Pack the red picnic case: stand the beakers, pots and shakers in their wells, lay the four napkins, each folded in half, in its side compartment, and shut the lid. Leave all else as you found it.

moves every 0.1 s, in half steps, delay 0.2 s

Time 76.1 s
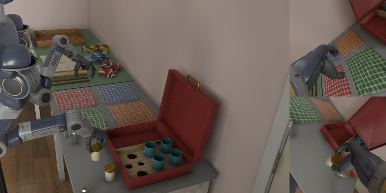C528 R454706516500600500567500575040t515518625i524573625m506573625r490541557l479541552e367673472 L423671627500600500408500461069t514495624i524412626m507411625r490460566l479461560e375679577

R550468515500502500500r500501499
R566486519r500501499
R578498522500504500500
R581504524
R581504524
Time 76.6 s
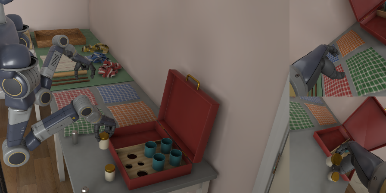C528 R467694521500600500567500574040t515518624i524573625m507573625r490543556l478542551e395681469 L423671627500600500408500461069t514495624i524412626m507411625r490460566l479461560e375679577

R581502524503504499500
R576506521
R566518519501502498500e563488494
R548530514501502498500
R524540506
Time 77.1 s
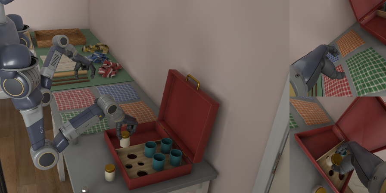C528 R488696527500600500569500572040t515518624i524573625m507573625r490543556l478542551e415679467 L423671627500600500408500461069t514495624i524412626m507411625r490460566l479461560e375679577

R506544502
R498540499
R496528498
R499512497
hold
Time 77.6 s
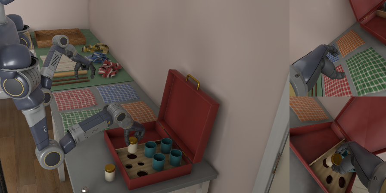C528 R495707529500600500570500571040t515518624i524573625m507573625r490543556l478542551e418679467 L423671627500600500408500461069t514495624i524412626m507411625r490460566l479461560e375679577

R498498499
hold
hold
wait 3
R497508501
R497520501
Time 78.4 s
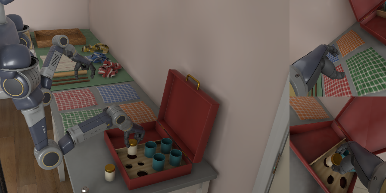C528 R495708529500600500570500571040t515518624i524573625m507573625r490543556l478542551e417679467 L423671627500600500408500461069t514495624i524412626m507411625r490460566l479461560e375679577

R497528501
R498530499
R498528499
R498526499
R498522499
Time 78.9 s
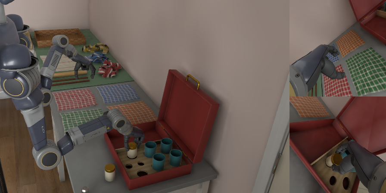C528 R495714529500600500570500571040t515518624i524573625m507573625r490543556l478542551e415679467 L423671627500600500408500461069t514495624i524412626m507411625r490460566l479461560e375679577

R498516499
R498508499
hold
hold
Rt500508499i500496500m500496500
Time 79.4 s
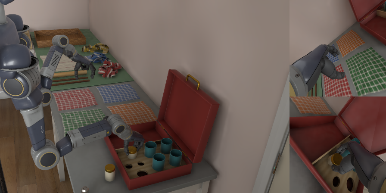C528 R495720530500600501570499571040t515518624i524573625m507573625r490543556l478542551e414680467 L423671627500600500408500461069t514495624i524412626m507411625r490460566l479461560e375679577

R499500497t500503500i500499500m500499500
Rt500499500i500501500m500501500
Rt500498500i500502500m500502500
Rt500497500i500503500m500503500
Rt500496500i500504500m500504500
Rt500495500i500506500m500506500r500500503l501498502
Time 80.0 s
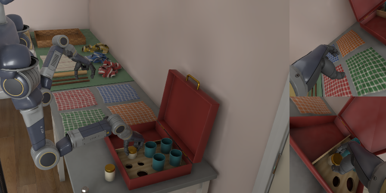C528 R495720529500600500570500571044t515517624i524575625m507575626r490543556l478542551e414680467 L423671627500600500408500461069t514495624i524412626m507411625r490460566l479461560e375679577

Rm500505500r500499504l501497503
Rr500498507l500499504
Rr500499504l500499503
Ri500501500r500500504
Rr500500502l500500502
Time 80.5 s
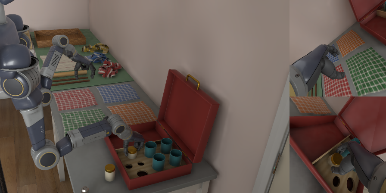C528 R495720529500600500570500571055t515511624i524581625m507582626r490541562l478540555e414680467 L423671627500600500408500461069t514495624i524412626m507411625r490460566l479461560e375679577

Rr500500502l500500502
Rr500500502
Rl501500502
R498494499t500497500i500503500m500504500r500499501
R498476499
R498452499l500500501
R497434497
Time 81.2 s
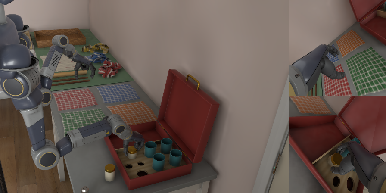C528 R495720529500600500570500571057t515511624i524583625m507583626r490541566l479539559e414680467 L423671627500600500408500461069t514495624i524412626m507411625r490460566l479461560e375679577

R493426491
R483436480500502500500
R473452467499504502500
R460470451499506502500
R452486438500508500500
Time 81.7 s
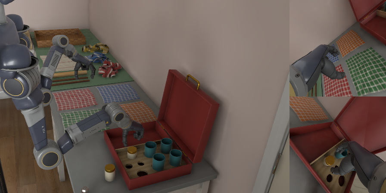C528 R492702526500600501571499571062t515508624i524585625m507586625r490540566l479539560e414680467 L423671627500600500408500461069t514495624i524412626m507411625r490460566l479461560e375679577

R448494434500508500500
R446496432500508500500
R448500434499508502500
R450506440499508502500
R460522451
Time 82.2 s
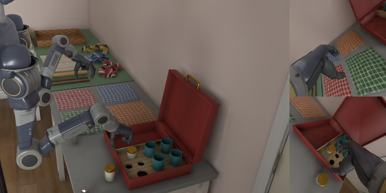C528 R480699511501600501575499566062t515508624i524585625m507586625r490540566l479539560e396681469 L422671627500600500408500461069t514495624i524412626m507411625r490460566l479461560e375679577

R472540464498502499500
R484558480498502499500
R495570491e471490518
R497566497
R498552499
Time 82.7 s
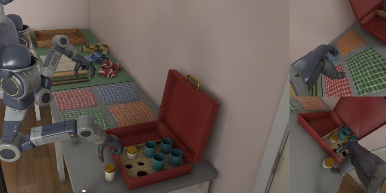C528 R471707499500600500578499562062t515508624i524585625m507586625r490540566l479539560e379678475 L422671627500600500408500461069t514495624i524412626m507411625r490460566l479461560e375679577

R498540499
R498528499
R498514499
R498504499
hold
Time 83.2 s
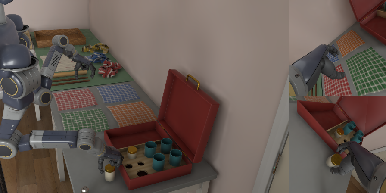C528 R471722499500600500578500562062t515508624i524585625m507586625r490540566l479539560e376677477 L423671627500600500408500461069t514495624i524412626m507411625r490460566l479461560e375679577

hold
hold
Rm499500500
R501500498
R501502498
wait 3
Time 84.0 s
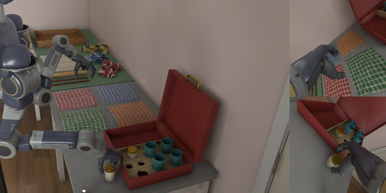C528 R471722499501600500578499562062t515508624i524585625m506585625r490540566l479539560e376677477 L422671627500600500408500461069t514495624i524412626m507411625r490460566l479461560e375679577

hold
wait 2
Rt500503500i500497500m500497500
Rt500505500i500495500m501495500
Rt500505500
Rt500504500i500495500m500495500
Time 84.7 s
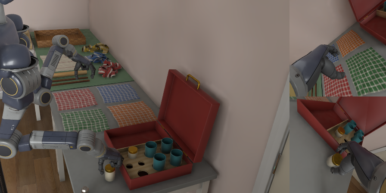C528 R471722499500600500578500562057t515511624i524582625m506583625r490540566l479539560e376677477 L423671627500600500408500461069t514495624i524412626m507411625r490460566l479461560e375679577

Rt500504500i500495500m500495500
Rt500504500i500495500m500495500
Rt500504500i500495500m500495500
Rt500504500i500495500m500495500
Rt500504500i500495500m500499500
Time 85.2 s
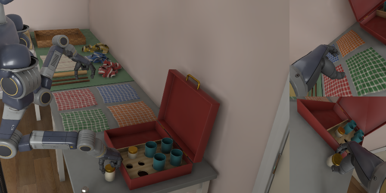C528 R471722499500600500578500562044t515517624i524575625m506576626r490540566l479539560e376677477 L423671627500600500408500461069t514495624i524412626m507411625r490460566l479461560e375679577

Rt500501500i499499500m500499500
Rt500505499i499498499m500497499l500500499
Rt500510498i499496499m500495498r500500497l500500497
Rt501512498i500494499m500494498l501500497
Rr500500497
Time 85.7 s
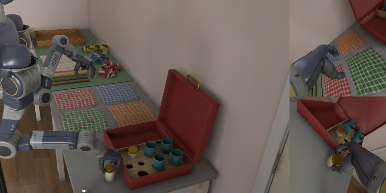C528 R471722499500600500578500562041t515518624i524573625m506574625r490540565l478539558e376677477 L423671627500600500408500461069t514495624i524412626m507411625r490460566l479461560e375679577

Rt501512498i499494499m500493498r500500497l501501498
Rl501501498
Rr500500497l500500498
R498496499r500500497l500500498
R498478499
R498454499r500501498l500501498
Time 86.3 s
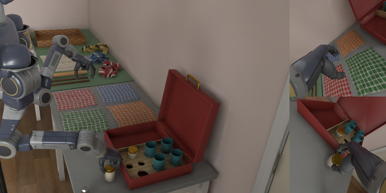C528 R471722499500600500578500562040t515518624i524572625m507574625r491540560l479540554e376677477 L423671627500600500408500461069t514495624i524412626m507411625r490460566l479461560e375679577

R499432497
R500418500
R503416499t500512498m499494499r499501499l500501499
R507422499
R522438500502508501500
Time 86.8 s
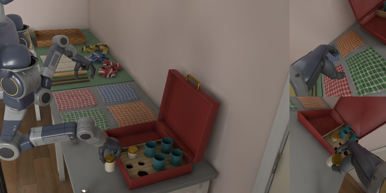C528 R471706499501600500578500562040t515518624i524572625m507574625r491541558l479541552e378678476 L423671627500600500408500461069t514495624i524412626m507411625r490460566l479461560e375679577

R539458501502516501500i500494499r500501499
R556480502500522500500
R571494502500528500500
R577502502500530500500
R577504502500530500500
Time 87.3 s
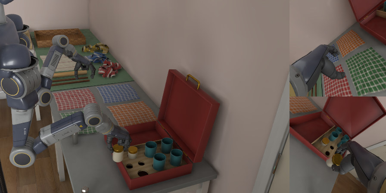C528 R484694500500600500588500548040t515518624i524572625m506574626r490542556l478542551e398681469 L423671627500600500408500461069t514495624i524412626m507411625r490460566l479461560e375679577

R575504502500530500500
R573506503501530498500
R558520503501524498500
R537532500501514498500
R515540500499506497500
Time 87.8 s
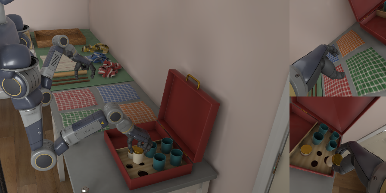C528 R504697501500600500597500524040t515518624i524572625m506574626r490542556l478542551e413680466 L423671627500600500408500461069t514495624i524412626m507411625r490460566l479461560e375679577

R503540499
R496534500500500500500
R496526498
R498514499
hold
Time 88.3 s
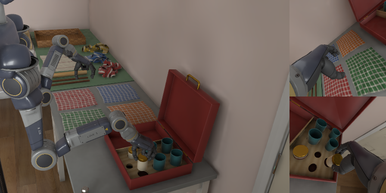C528 R507707501500600500598500520040t515518624i524572625m506574626r490542556l478542551e413680467 L422671627500600500408500461069t514495624i524412626m507411625r490460566l479461560e375679577

R498498499
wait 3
R503508497
R506520496
R503526497
R501530498
